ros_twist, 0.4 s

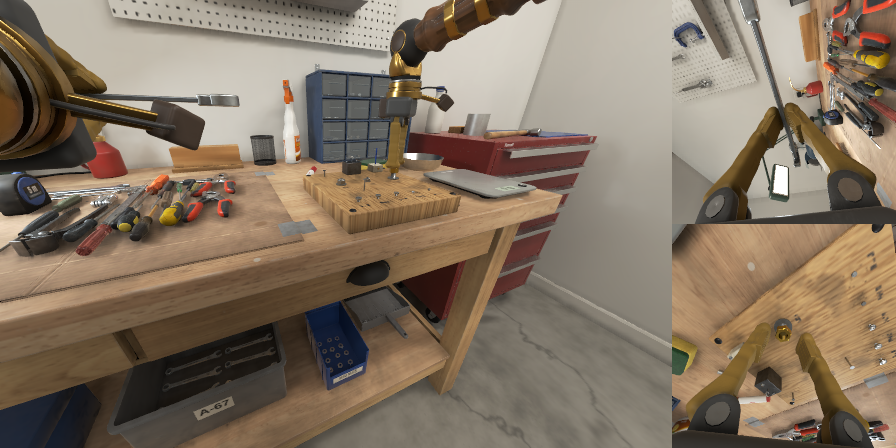R 599 -370 78, 0 0 -100, -65 76 0, 34. L 482 81 184, 100 5 0, 0 0 -100, 4. Camera 173 -37 172, 82 -36 -44, -40 -92 1

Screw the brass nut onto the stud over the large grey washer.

right_twist: {linear: {x: 0.000, y: 0.000, z: 0.002}, angular: {x: 0.00, y: -0.02, z: 1.86}}
right_gripper: {position: 0.034}
left_twist: {linear: {x: 0.000, y: 0.000, z: 0.000}, angular: {x: 0.00, y: 0.00, z: 0.00}}
left_gripper: {position: 0.000}
